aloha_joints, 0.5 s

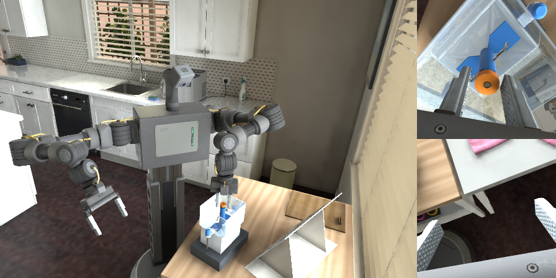R joints 100 76 -85 130 -67 -1 -69, 479 -354 284, 47 33 -82, 58 -82 0, 110. L joints 114 14 -109 109 -71 18 158, 473 96 243, 0 0 -100, 46 89 0, 36. Torso joints 814. Base. Camera 1372 -379 1016, -83 36 -42, 38 92 4
[1.984, 0.236, -1.894, 1.909, -1.231, 0.308, 2.753, 0.33, 1.748, 1.321, -1.487, 2.268, -1.162, -0.017, -1.202, 1.00, 0.814, 0.000, 0.000, 0.000]

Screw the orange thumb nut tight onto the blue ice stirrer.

[1.979, 0.239, -1.887, 1.909, -1.240, 0.305, 2.819, 0.11, 1.748, 1.320, -1.488, 2.267, -1.162, -0.017, -1.202, 1.00, 0.814, 0.000, 0.000, 0.000]
